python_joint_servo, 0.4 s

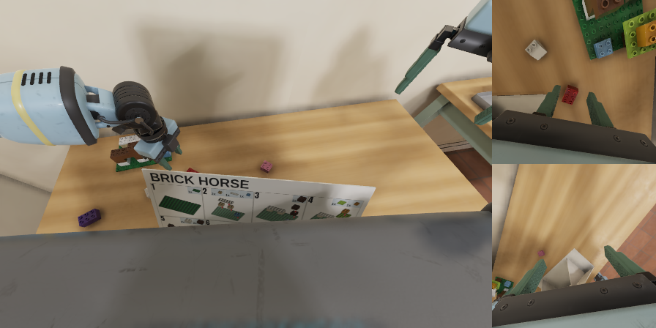R joints 134 68 -79 117 -71 110 -87, 400 -340 352, 0 0 -100, -65 -76 0, 110. L joints 121 43 -111 109 -94 71 -47, 473 207 92, 0 0 -100, 92 -39 0, 51. Torso joints 401. Base. Head -3 60. Camera 182 -3 548, 49 -3 -87, -5 -100 0
right.servo_j([2.346, 1.193, -1.379, 2.050, -1.240, 1.927, -1.512])
right.gripper.move(0.110)
left.servo_j([2.114, 0.757, -1.944, 1.906, -1.635, 1.243, -0.822])
left.gripper.move(0.051)
torso.move(0.401)
base.move(0.000, 0.000, 0.000)
head.move(-0.052, 1.052)

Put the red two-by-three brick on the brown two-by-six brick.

right.servo_j([2.344, 1.193, -1.380, 2.051, -1.242, 1.924, -1.511])
left.servo_j([2.044, 0.667, -1.968, 1.903, -1.703, 1.187, -0.861])
torso.move(0.402)
